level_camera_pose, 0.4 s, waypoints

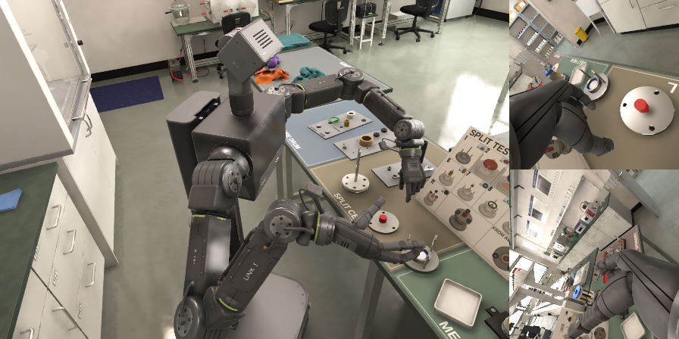R 216 443 405, 91 -5 40, 40 27 -88, 81, tips 13 -10 103, 18 89 104, 3 90 105, -11 90 102, -24 88 86. L 424 740 803, 1 100 -1, 4 1 100, 33, tips 13 -8 105, 13 -71 105, 5 -37 62, -8 -34 55, -18 -33 50. Base. Camera 852, -5 60 80, 100 8 0
R554611351591495540540527412081t500500500i500500500m500500500r500500500l500500500 L606685451501600499504501600033t500500500i500500500m500500500r500500500l500500500 B500500500

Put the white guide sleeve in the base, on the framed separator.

L606685493500600500453500589035t500501500i500498500m500499500l501500499
